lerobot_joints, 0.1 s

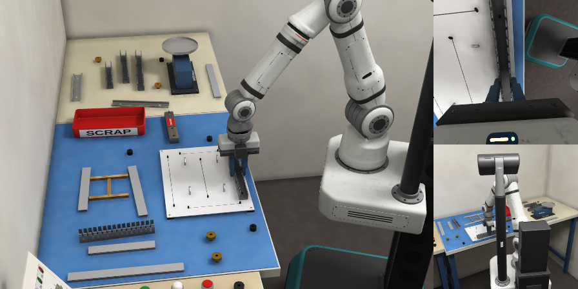R joints -32 17 125 -1 38 100, 411 214 881, 1 0 -100, -93 -37 0, 24. Torso joints 430. Base. Camera 142 1601 1959, 19 -80 -57, -97 -24 0
{"j1.pos": -31.5, "j2.pos": 16.7, "j3.pos": 125.1, "j4.pos": -0.6, "j5.pos": 38.0, "j6.pos": 100.3, "grip.pos": 22, "t1.pos": 429.9, "forward.pos": 0.0, "left.pos": 0.0, "turn_left.pos": 0.0}

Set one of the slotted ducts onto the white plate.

{"j1.pos": -31.4, "j2.pos": 16.9, "j3.pos": 124.7, "j4.pos": -0.4, "j5.pos": 38.7, "j6.pos": 100.0, "grip.pos": 31, "t1.pos": 430.3, "forward.pos": 0.0, "left.pos": 0.0, "turn_left.pos": 0.0}
